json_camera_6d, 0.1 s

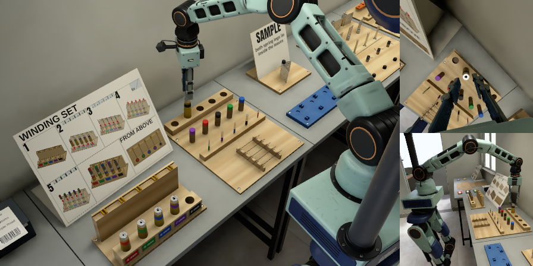R -41 -145 1447, -1 71 70, -23 -69 69, 36. Base. Camera 1049, 1 -72 -70
{"arm": {"position": [-0.041, -0.145, 1.447], "rotation": [-0.974, 0.151, -0.170, -0.227, -0.686, 0.691], "gripper": 0.036}, "base": [0.000, 0.000, 0.000]}

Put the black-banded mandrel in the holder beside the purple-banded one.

{"arm": {"position": [-0.041, -0.142, 1.448], "rotation": [-0.974, 0.151, -0.170, -0.227, -0.688, 0.689], "gripper": 0.036}, "base": [0.000, 0.000, 0.000]}
